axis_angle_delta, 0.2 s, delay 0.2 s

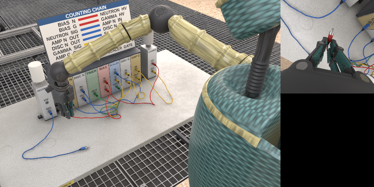R 779 236 124, 6 1 -100, 28 -96 0, 12. Camera -209 644 961, 61 -53 -59, -67 -74 -3

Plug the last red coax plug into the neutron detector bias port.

position: 5.9 3.4 0.2; rotation: 0.01 -0.01 -1.00 23.5; gripper: 0.6
